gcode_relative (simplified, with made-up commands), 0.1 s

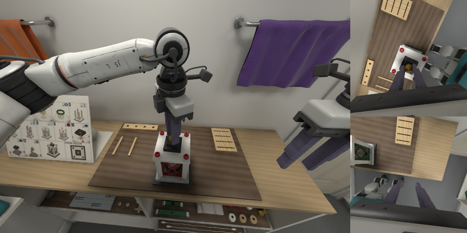R 333 -276 1097, 0 0 -100, 0 -100 0, 50. L 419 34 1067, 0 0 -100, -86 -50 0, 27. Base. Head 4 40. Camera 155 7 1376, 76 6 -64, 8 -100 0

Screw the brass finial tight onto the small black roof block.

T2 G91 G1 X0.0 Y0.0 Z0.0 A0.0 B0.0 C0.0 S41.6
